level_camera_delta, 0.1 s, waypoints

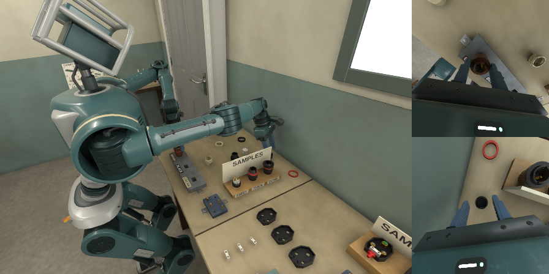R 251 535 729, 28 94 -19, -57 1 -82, 52. L -175 527 778, 0 100 0, 86 0 -51, 43. Base. Camera 598, -4 53 85, 100 8 0

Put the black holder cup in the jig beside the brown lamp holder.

R500500500 L500501500500548500495 B499500500
